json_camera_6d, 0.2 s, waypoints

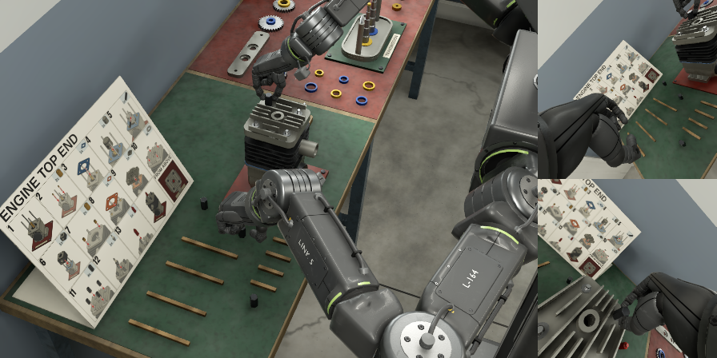R -3 -173 1417, -1 68 73, -94 -25 22, 5, tips 7 26 104, 14 49 106, 5 38 53, -8 36 47, -18 35 43. L -40 88 1128, 0 68 73, 79 45 -42, 11, tips 14 -23 91, 14 -56 92, 5 -36 62, -8 -34 55, -18 -33 50. Base. Camera 1954, 1 -68 -73
{"right": {"position": [-0.003, -0.173, 1.417], "rotation": [-0.335, 0.684, -0.647, -0.942, -0.252, 0.221], "gripper": 0.005, "thumb": [0.007, 0.026, 0.104], "index": [0.014, 0.049, 0.106], "middle": [0.005, 0.038, 0.053], "ring": [-0.008, 0.036, 0.047], "little": [-0.018, 0.035, 0.043]}, "left": {"position": [-0.040, 0.088, 1.128], "rotation": [0.612, -0.577, 0.541, 0.791, 0.450, -0.415], "gripper": 0.011, "thumb": [0.014, -0.023, 0.091], "index": [0.014, -0.056, 0.092], "middle": [0.005, -0.036, 0.062], "ring": [-0.008, -0.034, 0.055], "little": [-0.018, -0.033, 0.050]}, "base": [0.000, 0.000, 0.000]}

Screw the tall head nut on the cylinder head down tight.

{"right": {"position": [-0.002, -0.173, 1.418], "rotation": [-0.336, 0.685, -0.647, -0.942, -0.252, 0.223], "gripper": 0.017, "thumb": [0.010, 0.018, 0.104], "index": [0.013, 0.060, 0.105], "middle": [0.005, 0.039, 0.056], "ring": [-0.008, 0.034, 0.050], "little": [-0.018, 0.035, 0.045]}, "left": {"position": [-0.039, 0.088, 1.128], "rotation": [0.612, -0.576, 0.542, 0.791, 0.450, -0.415], "gripper": 0.011, "thumb": [0.014, -0.023, 0.091], "index": [0.014, -0.056, 0.092], "middle": [0.005, -0.036, 0.062], "ring": [-0.008, -0.033, 0.055], "little": [-0.017, -0.033, 0.050]}, "base": [0.000, 0.000, 0.000]}
